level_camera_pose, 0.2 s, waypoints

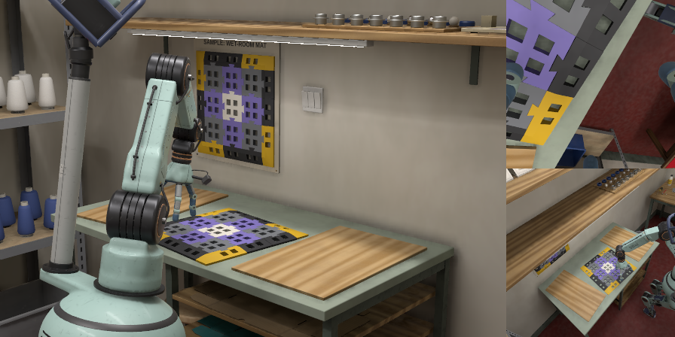R -241 635 2139, -18 98 -12, -73 -21 -65, 139, tips 0 -77 148, 68 39 148, -67 39 147. Base. Camera 749, 0 23 97, 100 0 0
R440659785482598488427479435139t500500500i500500500m500500500 B500500500

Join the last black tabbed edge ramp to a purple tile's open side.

R440649783482598488427479435142t500494498i504502499m496502499
